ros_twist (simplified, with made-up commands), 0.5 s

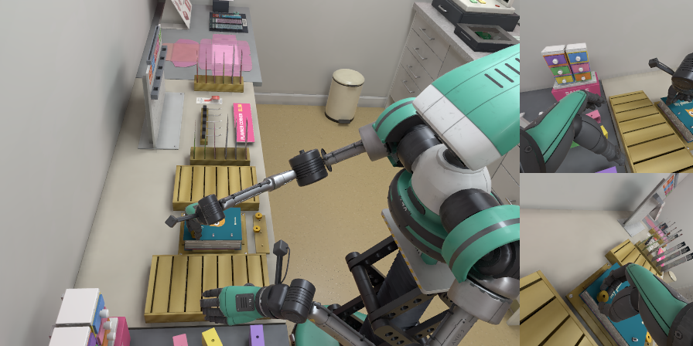R 617 -194 37, 0 1 -100, 26 -97 -1, 17, tips 12 30 124, 23 64 125, 5 61 125, -9 40 59, -21 40 53. L 546 114 171, 1 -56 -83, -100 0 -1, 96, tips 15 12 123, 21 -106 124, 4 -106 125, -13 -107 122, -28 -104 102. Base. Camera 640 631 1001, -18 -73 -65, -98 16 9

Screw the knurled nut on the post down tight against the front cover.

right_twist: {linear: {x: 0.000, y: -0.001, z: 0.002}, angular: {x: 0.00, y: 0.00, z: 1.13}}
right_gripper: {position: 0.031}
right_thumb: {thumb_x: 0.002, thumb_y: -0.017, thumb_z: 0.001}
right_index: {index_x: 0.000, index_y: 0.011, index_z: 0.001}
right_middle: {middle_x: 0.001, middle_y: 0.021, middle_z: 0.001}
right_ring: {ring_x: 0.000, ring_y: 0.000, ring_z: 0.005}
right_little: {little_x: 0.000, little_y: 0.000, little_z: 0.004}
left_twist: {linear: {x: 0.000, y: 0.000, z: 0.000}, angular: {x: 0.00, y: 0.00, z: 0.00}}
left_gripper: {position: 0.096}
left_thumb: {thumb_x: 0.000, thumb_y: 0.000, thumb_z: 0.000}
left_index: {index_x: 0.000, index_y: 0.000, index_z: 0.000}
left_middle: {middle_x: 0.000, middle_y: 0.000, middle_z: 0.000}
left_ring: {ring_x: 0.000, ring_y: 0.000, ring_z: 0.000}
left_little: {little_x: 0.000, little_y: 0.000, little_z: 0.000}
cmd_vel: {linear: {x: 0.000, y: 0.000}, angular: {z: 0.000}}
